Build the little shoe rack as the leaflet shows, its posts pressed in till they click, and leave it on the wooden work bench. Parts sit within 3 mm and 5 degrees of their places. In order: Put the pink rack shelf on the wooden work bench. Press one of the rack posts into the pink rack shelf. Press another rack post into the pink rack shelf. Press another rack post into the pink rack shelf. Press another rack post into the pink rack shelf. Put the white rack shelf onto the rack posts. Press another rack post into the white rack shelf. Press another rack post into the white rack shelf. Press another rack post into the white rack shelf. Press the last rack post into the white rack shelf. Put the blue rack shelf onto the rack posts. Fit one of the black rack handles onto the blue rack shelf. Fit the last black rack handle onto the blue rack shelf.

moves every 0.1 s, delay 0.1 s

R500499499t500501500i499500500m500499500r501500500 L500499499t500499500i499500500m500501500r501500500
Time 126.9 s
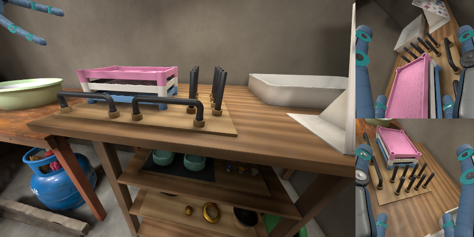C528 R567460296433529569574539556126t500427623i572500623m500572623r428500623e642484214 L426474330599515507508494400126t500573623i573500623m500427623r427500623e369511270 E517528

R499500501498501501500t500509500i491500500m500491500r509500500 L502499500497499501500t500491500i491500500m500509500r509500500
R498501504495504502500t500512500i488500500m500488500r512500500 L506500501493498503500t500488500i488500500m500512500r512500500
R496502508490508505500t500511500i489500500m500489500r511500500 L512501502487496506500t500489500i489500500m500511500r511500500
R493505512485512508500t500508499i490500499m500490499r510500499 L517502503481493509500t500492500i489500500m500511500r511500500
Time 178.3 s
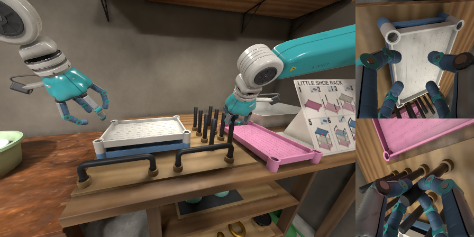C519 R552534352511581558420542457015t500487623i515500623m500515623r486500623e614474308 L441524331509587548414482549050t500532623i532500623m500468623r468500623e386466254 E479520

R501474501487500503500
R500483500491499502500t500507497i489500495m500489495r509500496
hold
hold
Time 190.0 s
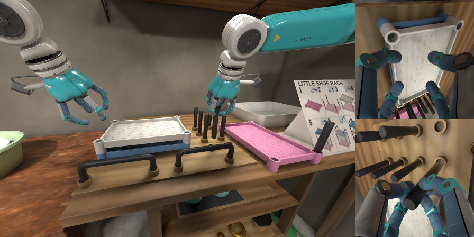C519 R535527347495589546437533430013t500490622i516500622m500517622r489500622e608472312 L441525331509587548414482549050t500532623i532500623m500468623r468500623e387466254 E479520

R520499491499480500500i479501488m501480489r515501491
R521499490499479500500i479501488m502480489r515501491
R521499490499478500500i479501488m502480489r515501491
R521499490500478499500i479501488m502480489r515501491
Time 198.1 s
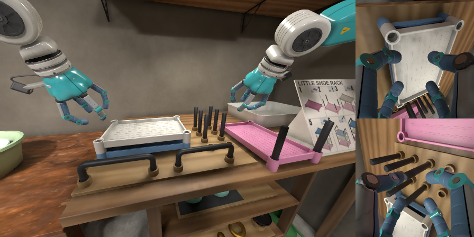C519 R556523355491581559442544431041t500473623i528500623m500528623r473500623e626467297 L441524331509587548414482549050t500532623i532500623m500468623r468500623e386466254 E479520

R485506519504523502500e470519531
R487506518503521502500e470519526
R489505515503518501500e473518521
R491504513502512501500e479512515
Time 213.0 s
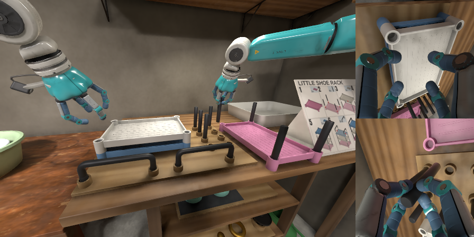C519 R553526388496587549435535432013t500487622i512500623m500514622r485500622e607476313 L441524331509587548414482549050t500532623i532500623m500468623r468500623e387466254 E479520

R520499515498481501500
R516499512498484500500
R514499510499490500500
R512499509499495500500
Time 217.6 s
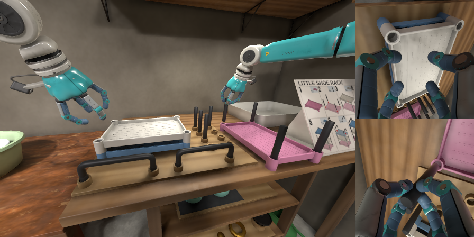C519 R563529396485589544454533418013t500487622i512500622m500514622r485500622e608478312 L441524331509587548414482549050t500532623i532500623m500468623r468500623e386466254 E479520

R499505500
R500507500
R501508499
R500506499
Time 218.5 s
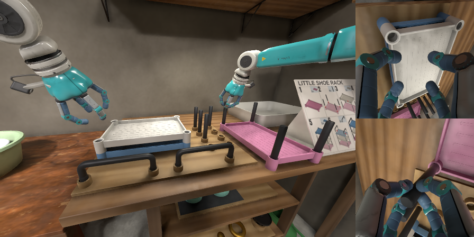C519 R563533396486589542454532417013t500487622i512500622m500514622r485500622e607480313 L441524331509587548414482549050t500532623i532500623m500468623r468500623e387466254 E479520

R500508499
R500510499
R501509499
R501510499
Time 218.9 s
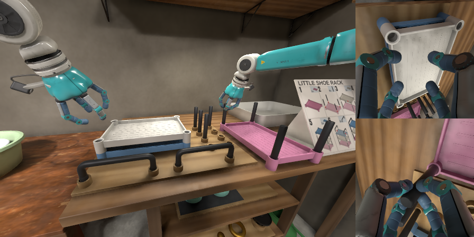C519 R562536397486589543454533417013t500487622i512500622m500514622r485500622e607481313 L441524331509587548414482549050t500532623i532500623m500468623r468500623e387466254 E479520

R501513499
R501514499
hold
hold
R502508499
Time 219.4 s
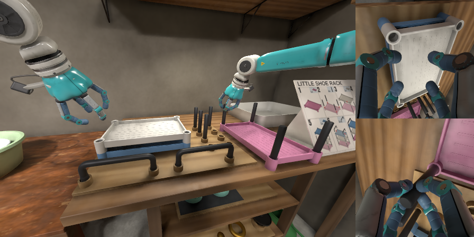C519 R562536397486589544454533418013t500487622i512500622m500514622r485500622e607482313 L441524331509587549414482549050t500532623i532500623m500468623r468500623e387466254 E479520

R501502499
R501499500
R501495500
R503492499
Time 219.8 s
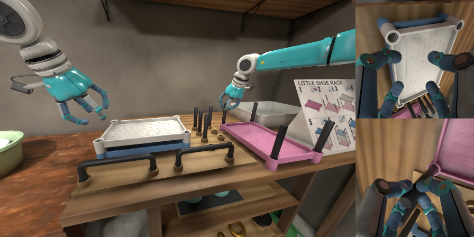C519 R563536397486589543454532417013t500487622i512500622m500514622r485500622e607481313 L441524331509587548414482549050t500532623i532500623m500468623r468500623e387466254 E479520

R505490500
R504493500
hold
hold
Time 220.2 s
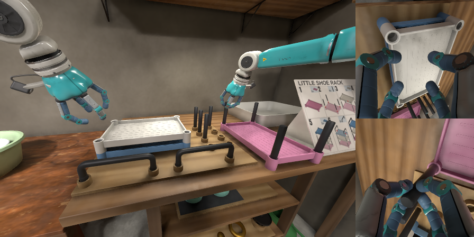C519 R564534397486589542454532417013t500487622i512500622m500514622r485500622e607480313 L441524331509587548414482549050t500532623i532500623m500468623r468500623e387466254 E479520

hold
R500494499
R500489499
R500486499
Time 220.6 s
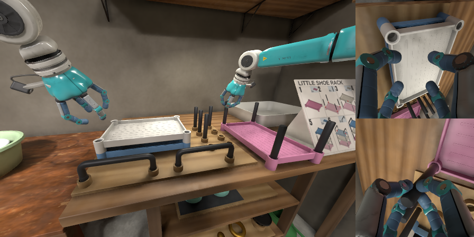C519 R564532397486589543454532417013t500487622i512500622m500514622r485500622e608479313 L441524331509587548414482549050t500532623i532500623m500468623r468500623e387466254 E479520

R500487499
R500491499
hold
hold
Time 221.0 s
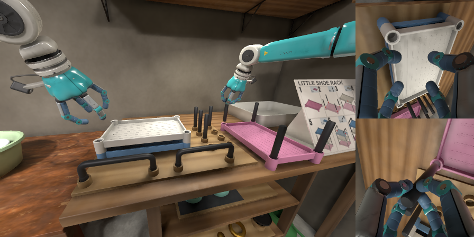C519 R564529397486589543454532417013t500487622i512500622m500514622r485500622e608478313 L441524331509587548414482549050t500532623i532500623m500468623r468500623e387466254 E479520

R501500500499500499500
R501502500498500499500
R500505500
R501507500
R501508499
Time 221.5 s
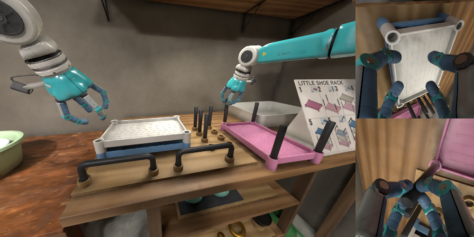C519 R564530397487590541454531417013t500487622i512500622m500514622r485500622e606479313 L441524331509587548414482549050t500532623i532500623m500468623r468500623e387466254 E479520

R500507499
hold
hold
hold
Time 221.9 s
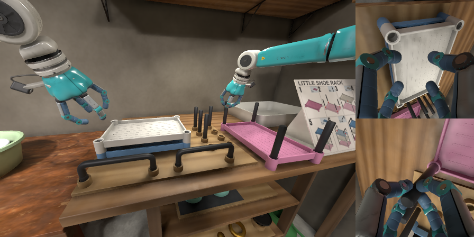C519 R564533397487590541454531417013t500487622i512500622m500514622r485500622e606480313 L441524331509587548414482549050t500532623i532500623m500468623r468500623e387466254 E479520

R501503499
R500508499
R500510499
R501509499
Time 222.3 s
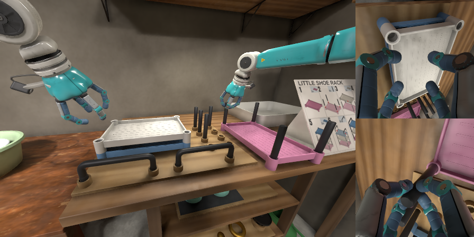C519 R564536397487590541454531417013t500487622i512500622m500514622r485500622e606481313 L441524331509587548414482549050t500532623i532500623m500468623r468500623e386466254 E479520

R501511499
R501515499
R501516499
hold
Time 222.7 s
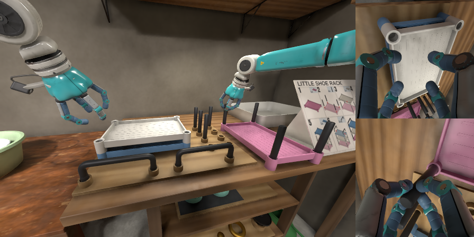C519 R564536398486590542454532417013t500487622i512500622m500514622r485500622e606482314 L441524331509587549414482549050t500532623i532500623m500468623r468500623e387466254 E479520

hold
R502508499
R502503499
R501499500
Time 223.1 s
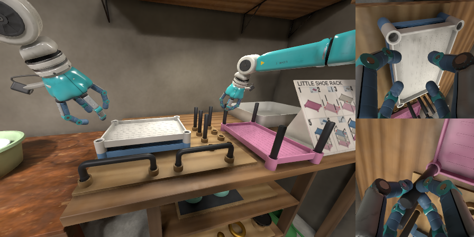C519 R564536397487590541454531417013t500487622i512500622m500514622r485500622e606482313 L441524331509587548414482549050t500532623i532500623m500468623r468500623e387466254 E479520

R501495499
R503492499
R505490500
hold
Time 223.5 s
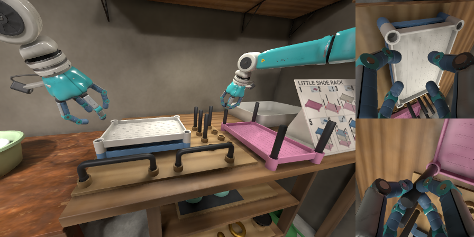C519 R565534397487590541454531417013t500487622i512500622m500514622r485500622e607480313 L441524331509587548414482549050t500532623i532500623m500468623r468500623e387466254 E479520

hold
hold
hold
R499498498e500496500
R497498496
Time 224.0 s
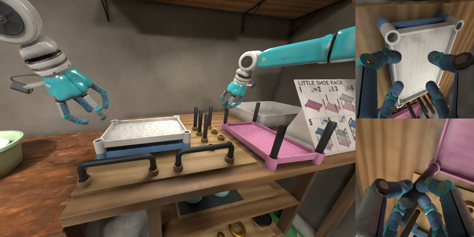C519 R565534397487590541454531417013t500487622i512500622m500514622r485500622e607480313 L441524331509587548414482549050t500532623i532500623m500468623r468500623e386466254 E479520

R494498495
R493499495
R493498495
R493498495
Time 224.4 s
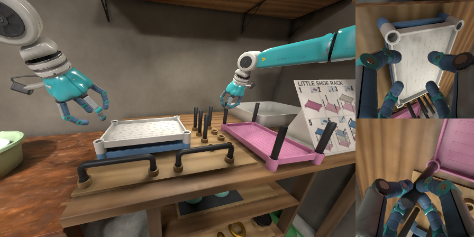C519 R563534396487590541454531417013t500487622i512500622m500514622r485500622e607479313 L441524331509587548414482549050t500532623i532500623m500468623r468500623e387466254 E479520

R496495496
R499492498
R500487499
R500484499
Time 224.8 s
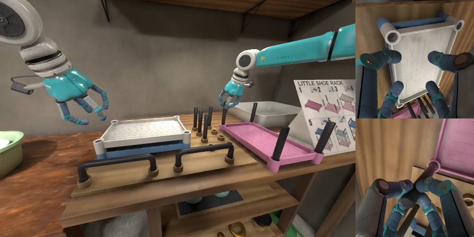C519 R561532395487590541454531417013t500487622i512500622m500514622r485500622e607478313 L441524331509587548414482549050t500532623i532500623m500468623r468500623e387466254 E479520

R501480499
R501479499
R500486499
hold
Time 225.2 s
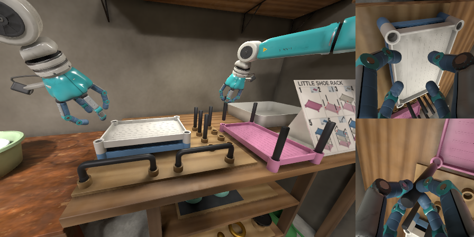C519 R561525395487590541454531417013t500487622i512500622m500514622r485500622e607475313 L441524331509587548414482549050t500532623i532500623m500468623r468500623e387466254 E479520

hold
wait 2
R501503500
R502507501499500500500
R503508501
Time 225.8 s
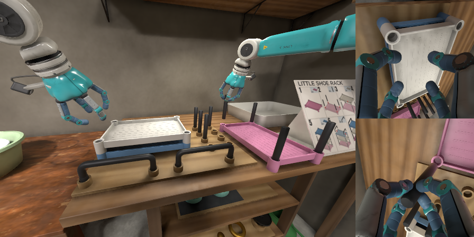C519 R561526395487590541454531417013t500487622i512500622m500514622r485500622e607476313 L441524331509587548414482549050t500532623i532500623m500468623r468500623e387466254 E479520

R502506500499500500500
R502504499
R501504499
R500506500
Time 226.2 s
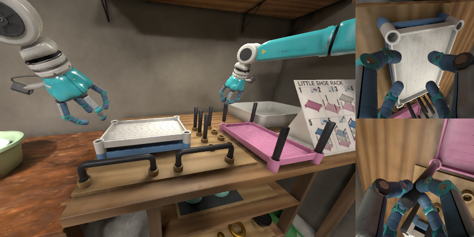C519 R562529395487591539454530416013t500487622i512500622m500514622r485500622e607477313 L441524331509587548414482549050t500532623i532500623m500468623r468500623e387466254 E479520

R500507500
R500507499
R500506499
R500503499
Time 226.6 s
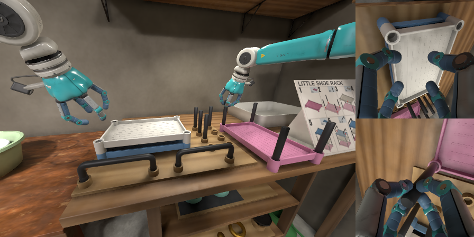C519 R562532395487591539454530416013t500487622i512500622m500514622r485500622e606479313 L441524331509587548414482549050t500532623i532500623m500468623r468500623e387466254 E479520

hold
R501499499
hold
R501500499
R500503499
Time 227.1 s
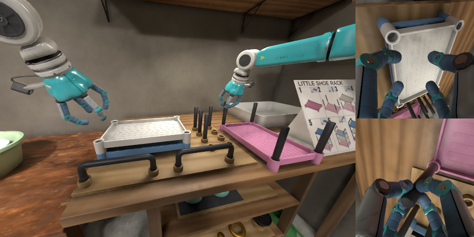C519 R562533395487591539454530416013t500487622i512500622m500514622r485500622e606479313 L441524331509587548414482549050t500532623i532500623m500468623r468500623e387466254 E479520

R500507499
R500509499
R500508499
R501508499
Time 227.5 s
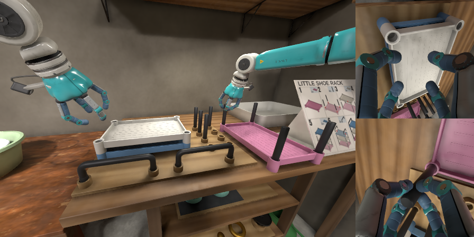C519 R562536395487591540454530416013t500487622i512500622m500514622r485500622e606481313 L441524331509587548414482549050t500532623i532500623m500468623r468500623e387466254 E479520

R501512499
hold
R501512499
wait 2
R501507499
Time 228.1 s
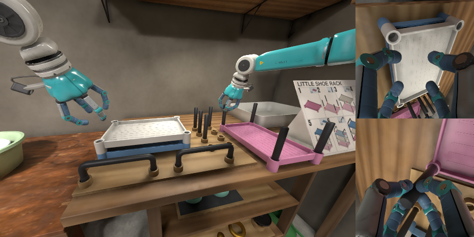C519 R562537396486590541454531417013t500487622i511500622m500514622r485500622e606481314 L441524331509587549414482549050t500532623i532500623m500468623r468500623e387467254 E479520

R501502499
R501500500
R501498499
hold
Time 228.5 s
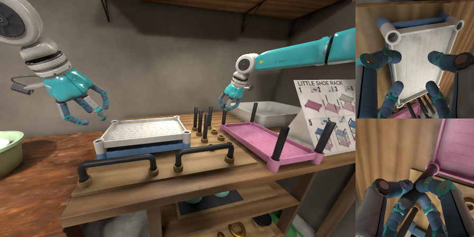C519 R562536395487591540454530416013t500487622i512500622m500514622r485500622e606481313 L441524331509587548414482549050t500532623i532500623m500468623r468500623e387466254 E479520

R501498499
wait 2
R501496499
R502495500
R502494500
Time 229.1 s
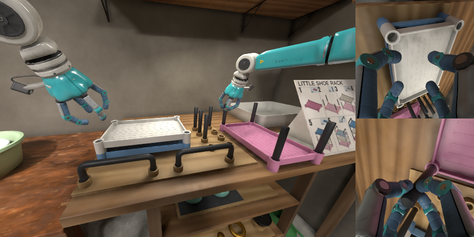C519 R562536395487591539454530416013t500487622i512500622m500514622r485500622e606480313 L441524331509587548414482549050t500532623i532500623m500468623r468500623e387466254 E479520

R502495500
hold
R501497499
hold
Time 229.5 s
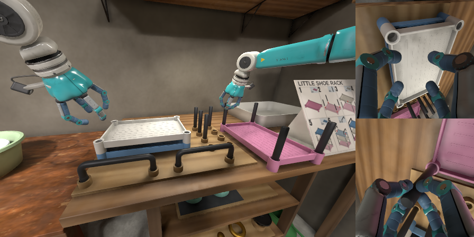C519 R563535395487591539454530416013t500487622i512500622m500514622r485500622e606480313 L441524331509587548414482549050t500532623i532500623m500468623r468500623e387466254 E479520

hold
hold
R497502499
R495506498
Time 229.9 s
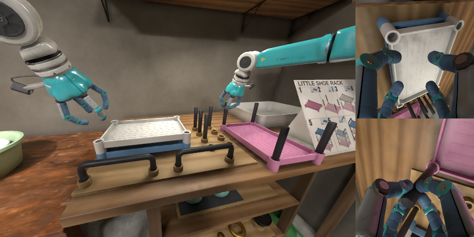C519 R562535395487591540454530416013t500487622i512500622m500514622r485500622e606480313 L441524331509587548414482549050t500532623i532500623m500468623r468500623e387466254 E479520

R496508499
R498508500
R500510501
R500513501
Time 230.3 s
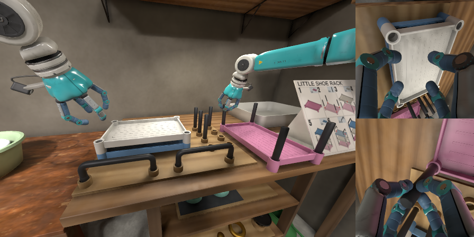C519 R561537396487591540454531416013t500487622i512500622m500514622r485500622e605481314 L441524331509587549414482549050t500532623i532500623m500468623r468500623e387467254 E479520

R499515502
R499516501
hold
hold
